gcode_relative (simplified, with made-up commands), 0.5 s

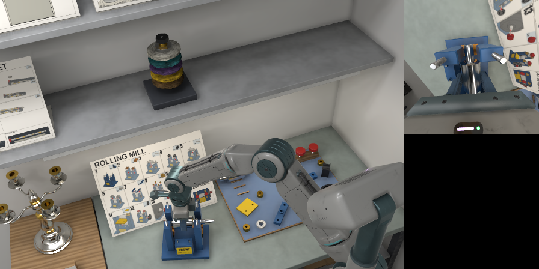R 508 378 118, 0 0 -100, 95 -33 0, 41. Base. Camera -442 553 1417, 71 -20 -68, -33 -94 -6

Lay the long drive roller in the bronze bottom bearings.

G91 G1 X-0.2 Y-0.2 Z-38.4 A-0.3 B0.2 C0.2 S1.4
